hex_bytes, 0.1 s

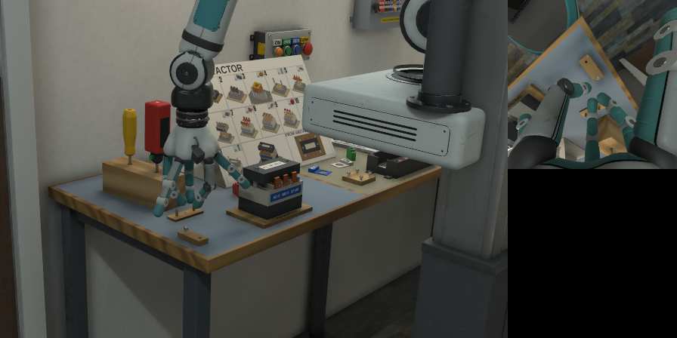R -101 470 1269, 1 100 1, -73 0 68, 16, tips 0 -16 146, 113 -36 129, 9 13 146, -9 13 147, -112 -37 129. Base. Camera 548, 1 30 95, 100 -4 0

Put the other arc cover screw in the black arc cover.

80A7F8850800800800E6F800800800800800800800800800800800800800800800800800800
